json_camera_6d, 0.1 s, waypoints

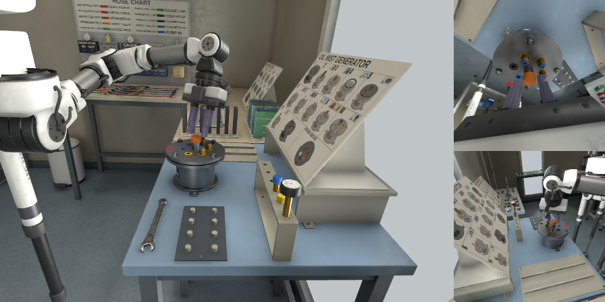R -80 -56 701, -21 97 9, 89 23 -40, 33. Camera 1237, 5 -92 -40
{"arm": {"position": [-0.080, -0.056, 0.701], "rotation": [0.414, -0.001, 0.910, 0.887, 0.226, -0.404], "gripper": 0.033}}

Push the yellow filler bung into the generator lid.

{"arm": {"position": [-0.069, -0.068, 0.685], "rotation": [0.411, -0.009, 0.912, 0.887, 0.233, -0.398], "gripper": 0.033}}
